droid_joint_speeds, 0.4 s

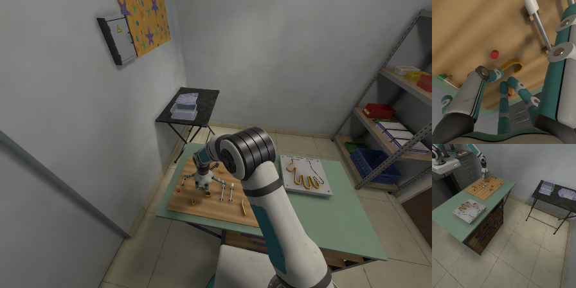R joints -41 45 97 0 37 -139, 482 364 900, 0 0 -100, -100 1 0, 13, tips 0 -14 147, 113 -37 129, 8 12 146, -9 12 147, -113 -37 129. Torso joints 763. Base. Head 11 44. Camera 23 206 1713, 70 14 -70, 20 -98 0

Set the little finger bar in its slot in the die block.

[-0.01, 0.17, -0.04, -0.02, -0.15, 0.05, 0.92, 0.000, 0.000, 0.000, 0.000, 0.000, 0.000, 0.000, 0.000, 0.000, 0.000, 0.000, 0.000, 0.000, 0.000, 0.000, 0.000, 0.000, 0.000, 0.000, 0.00, 0.00]
